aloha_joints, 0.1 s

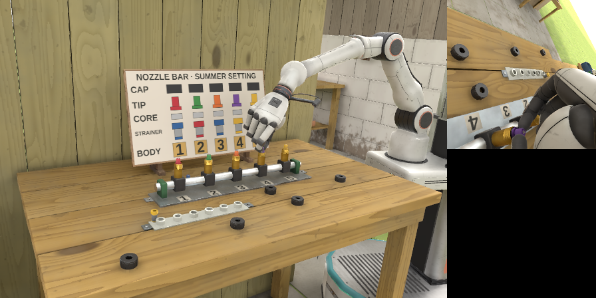R joints -12 32 78 21 38 -79, 799 222 102, 28 -12 -95, 56 83 6, 0, tips 25 50 155, 26 81 157, 9 63 94, -14 59 84, -31 58 76. Torso joints 426. Base. Camera 1188 1381 467, -22 -93 -29, -98 21 5
[-0.212, 0.563, 1.358, 0.364, 0.656, -1.384, 0.00, 0.025, 0.050, 0.155, 0.026, 0.081, 0.157, 0.009, 0.063, 0.094, -0.014, 0.059, 0.084, -0.031, 0.058, 0.076, 0.426, 0.000, 0.000, 0.000]

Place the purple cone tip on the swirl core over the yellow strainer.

[-0.211, 0.561, 1.364, 0.371, 0.652, -1.390, 0.01, 0.025, 0.049, 0.155, 0.026, 0.082, 0.157, 0.009, 0.063, 0.093, -0.014, 0.059, 0.083, -0.030, 0.058, 0.075, 0.426, 0.000, 0.000, 0.000]
